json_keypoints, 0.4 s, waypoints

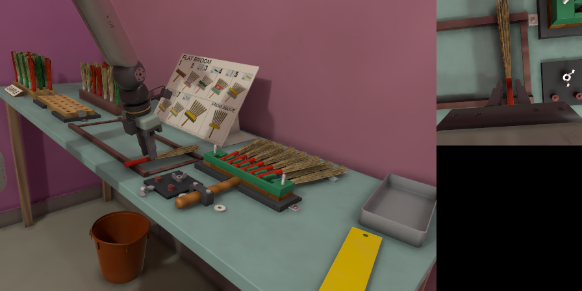R 439 308 41, 20 16 -97, 61 -79 0, 25. Camera 513 -521 373, 13 93 -34, 99 -11 8
{"arm": {"points": [414.9, 288.9, 156.8, 425.3, 326.0, 41.0, 453.1, 290.1, 40.9]}}

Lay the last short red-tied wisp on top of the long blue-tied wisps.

{"arm": {"points": [416.9, 290.6, 143.8, 427.3, 327.8, 27.9, 455.2, 291.9, 27.9]}}
